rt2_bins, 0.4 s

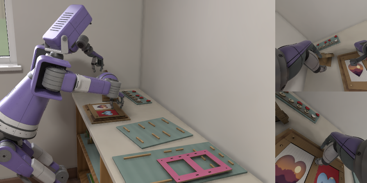R 487 193 37, -4 -1 -100, 100 0 -4, 28, tips 15 17 124, 15 75 125, 6 43 74, -10 40 66. L 397 362 253, 0 0 -100, -94 -34 0, 20, tips 15 -22 124, 15 -72 125, 7 -44 74, -10 -40 66. Base. Camera -13 -1449 661, 35 89 -29, 93 -35 4

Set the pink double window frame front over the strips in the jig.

0 132 100 159 128 128 128 181 128 129 128 128 129 128 128 128 128 128 128 128 128 128 128 128 128 128 201 128 128 128 128 128 128 128 128 128 128 128 128 128 128 128
